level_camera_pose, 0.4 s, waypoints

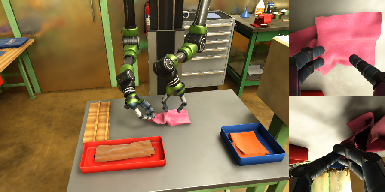R 3 660 827, 66 68 -31, 42 0 91, 0, tips 0 -2 141, 12 2 143, -12 8 145. L 119 646 873, -9 100 -3, 98 8 -16, 43, tips 0 30 146, 12 -30 147, -12 -29 146. Base. Camera 1560, -2 54 84, 100 4 0
R501665457566568469542500591000t500500500i500500500m500500500 L530662468491600497598508484043t500500500i500500500m500500500 B500500500

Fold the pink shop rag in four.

Rt500512493i500491496m500485493 L535658468493600498592506462044t500499500i500501500m500501500 B499500500
